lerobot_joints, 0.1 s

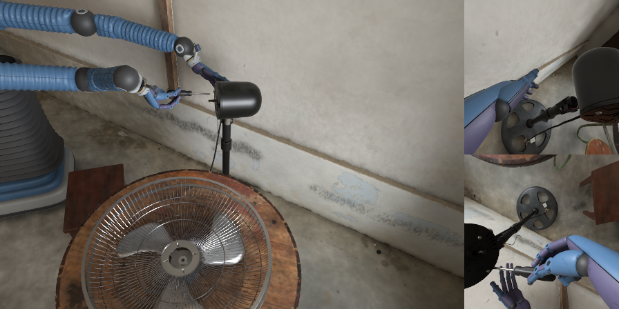R joints 83 -19 53 102 -23 -116 108, 897 -418 839, 88 43 -21, -19 -8 -98, 16, tips 15 27 144, 24 56 142, 6 61 143, -9 36 58. L joints 106 -14 -92 24 108 -41 71, 1046 -357 763, -11 -87 -49, -88 -15 45, 5, tips 62 -120 84, 26 -137 132, -5 -143 138, -21 -132 135. Torso joints 126. Camera 766 -1475 1616, 23 65 -73, 96 -29 5
{"right_j1.pos": 82.9, "right_j2.pos": -19.3, "right_j3.pos": 53.3, "right_j4.pos": 101.7, "right_j5.pos": -23.0, "right_j6.pos": -115.9, "right_j7.pos": 107.9, "right_grip.pos": 14, "right_thumb_x.pos": 14.6, "right_thumb_y.pos": 27.1, "right_thumb_z.pos": 144.3, "right_index_x.pos": 23.5, "right_index_y.pos": 55.5, "right_index_z.pos": 142.0, "right_middle_x.pos": 6.1, "right_middle_y.pos": 61.4, "right_middle_z.pos": 142.7, "right_ring_x.pos": -8.9, "right_ring_y.pos": 36.0, "right_ring_z.pos": 57.8, "left_j1.pos": 105.7, "left_j2.pos": -13.9, "left_j3.pos": -92.4, "left_j4.pos": 24.2, "left_j5.pos": 108.4, "left_j6.pos": -41.2, "left_j7.pos": 71.4, "left_grip.pos": 4, "left_thumb_x.pos": 61.9, "left_thumb_y.pos": -120.0, "left_thumb_z.pos": 83.7, "left_index_x.pos": 26.4, "left_index_y.pos": -136.5, "left_index_z.pos": 132.4, "left_middle_x.pos": -5.3, "left_middle_y.pos": -143.3, "left_middle_z.pos": 138.0, "left_ring_x.pos": -20.6, "left_ring_y.pos": -132.2, "left_ring_z.pos": 135.2, "t1.pos": 126.1}

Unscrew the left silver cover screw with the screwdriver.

{"right_j1.pos": 91.1, "right_j2.pos": -22.1, "right_j3.pos": 66.3, "right_j4.pos": 100.4, "right_j5.pos": -25.9, "right_j6.pos": -116.0, "right_j7.pos": 106.4, "right_grip.pos": 2, "right_thumb_x.pos": 16.4, "right_thumb_y.pos": 52.1, "right_thumb_z.pos": 142.1, "right_index_x.pos": 22.2, "right_index_y.pos": 48.6, "right_index_z.pos": 139.3, "right_middle_x.pos": 5.8, "right_middle_y.pos": 44.7, "right_middle_z.pos": 135.2, "right_ring_x.pos": -8.9, "right_ring_y.pos": 36.1, "right_ring_z.pos": 57.8, "left_j1.pos": 105.9, "left_j2.pos": -13.8, "left_j3.pos": -92.5, "left_j4.pos": 24.4, "left_j5.pos": 108.4, "left_j6.pos": -41.2, "left_j7.pos": 71.6, "left_grip.pos": 4, "left_thumb_x.pos": 61.5, "left_thumb_y.pos": -120.8, "left_thumb_z.pos": 83.5, "left_index_x.pos": 26.3, "left_index_y.pos": -136.6, "left_index_z.pos": 132.4, "left_middle_x.pos": -4.9, "left_middle_y.pos": -142.9, "left_middle_z.pos": 138.5, "left_ring_x.pos": -20.8, "left_ring_y.pos": -132.8, "left_ring_z.pos": 135.5, "t1.pos": 125.3}
